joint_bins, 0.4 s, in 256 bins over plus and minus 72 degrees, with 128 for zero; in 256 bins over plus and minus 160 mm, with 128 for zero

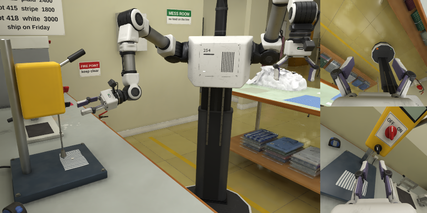R joints 121 22 109 26 77 -51, 644 -512 239, 71 -68 -15, -49 -64 59, 30. L joints 150 0 95 0 -55 0, 564 247 358, 0 0 -100, 0 -100 0, 96. Torso joints 790. Camera 1484 -16 508, -94 -21 -27, -22 98 0

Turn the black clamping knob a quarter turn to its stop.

125 124 126 130 140 119 79 128 128 128 128 128 128 255 128
